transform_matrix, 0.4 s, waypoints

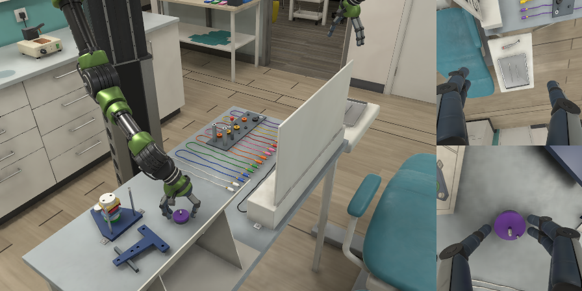R 634 -133 27, 0 0 -100, -62 -78 0, 61, tips 0 -40 146, 12 38 147, -12 38 146. L 473 758 394, -1 0 -100, -99 -10 1, 126, tips 0 75 145, 12 -74 147, -12 -74 147. Base. Camera 1492 -518 909, -71 44 -55, 55 83 -3
right matrix: 0.781 -0.624 -0.002 0.634 -0.624 -0.781 0.000 -0.133 -0.001 0.001 -1.000 0.027; gripper: 0.061; thumb: 0.000 -0.040 0.146; index: 0.012 0.038 0.147; middle: -0.012 0.038 0.146
left matrix: 0.103 -0.995 -0.007 0.473 -0.995 -0.103 -0.005 0.758 0.004 0.007 -1.000 0.394; gripper: 0.126; thumb: 0.000 0.075 0.145; index: 0.012 -0.074 0.147; middle: -0.012 -0.074 0.147
base: 0.000 0.000 0.000

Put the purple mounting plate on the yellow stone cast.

right matrix: 0.782 -0.623 0.000 0.633 -0.623 -0.782 0.000 -0.134 0.000 0.000 -1.000 0.023; gripper: 0.046; thumb: 0.000 -0.030 0.145; index: 0.012 0.030 0.146; middle: -0.012 0.030 0.146
left matrix: 0.103 -0.995 -0.006 0.473 -0.995 -0.103 -0.005 0.759 0.004 0.007 -1.000 0.394
